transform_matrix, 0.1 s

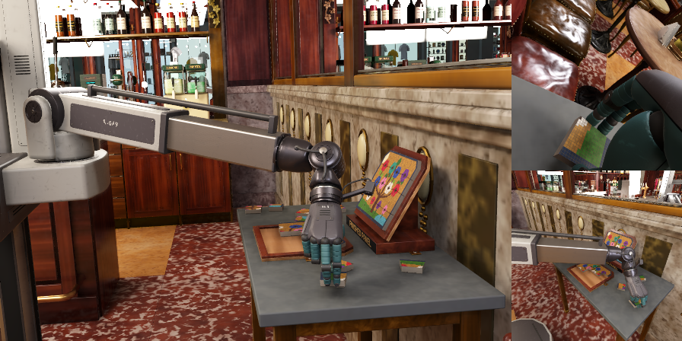R 607 -528 40, 0 1 -100, -37 -93 -1, 39, tips 15 17 122, 24 71 123, 7 71 123, -8 28 67, -17 30 58. Base. Camera 313 -1484 410, 16 97 -16, 98 -17 -4
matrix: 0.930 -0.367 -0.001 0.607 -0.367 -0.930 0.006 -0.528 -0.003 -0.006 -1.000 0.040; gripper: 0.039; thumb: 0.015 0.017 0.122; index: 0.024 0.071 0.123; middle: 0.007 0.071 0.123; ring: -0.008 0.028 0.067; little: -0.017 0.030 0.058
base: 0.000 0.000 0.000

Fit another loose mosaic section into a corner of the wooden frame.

matrix: 0.941 -0.337 0.000 0.603 -0.337 -0.941 0.007 -0.477 -0.003 -0.007 -1.000 0.051; gripper: 0.024; thumb: 0.017 0.036 0.117; index: 0.023 0.060 0.121; middle: 0.006 0.062 0.120; ring: -0.008 0.028 0.064; little: -0.017 0.031 0.058
